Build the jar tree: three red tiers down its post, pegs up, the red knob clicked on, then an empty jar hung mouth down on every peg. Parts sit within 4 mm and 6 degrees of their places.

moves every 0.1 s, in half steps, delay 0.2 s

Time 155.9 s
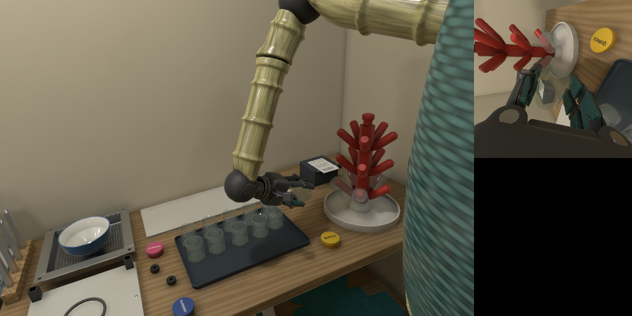C525 R535627454575545548452588493051e538495460

R604496471492478471500
R604498479492478471500
R604498486492476471500
R604498492492476471500
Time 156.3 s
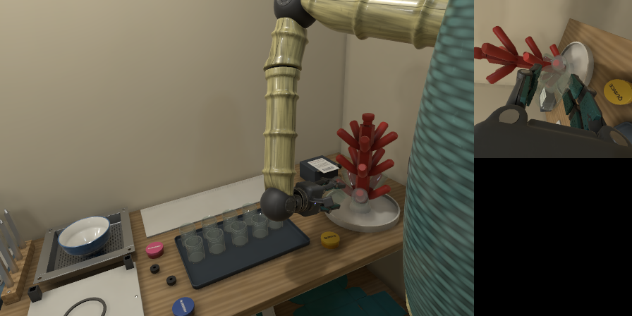C525 R559625445574530560477595480051e535499458

R602498501492478471500
R595498507492478471500
R591500512492476471500
R586500518492476473500
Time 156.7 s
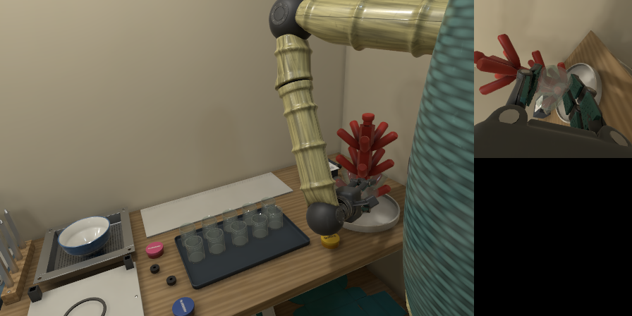C525 R582625444567519571502596472051e532507457

R579500522492476473500
R571502524492476471500
R565502525494476471500e463568463
R556502528494476472500e457570452
